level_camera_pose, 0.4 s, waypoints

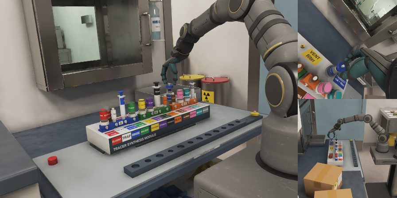R 75 199 1052, 0 100 0, -61 0 79, 39, tips 13 16 105, 20 64 105, 5 71 106. Base. Camera 1145, -2 25 97, 100 7 0
R519550513500600500439500579039t500500500i500500500m500500500 B500500500

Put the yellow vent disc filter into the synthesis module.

R538542508500600500439500579041t500497500i500502500m500496499
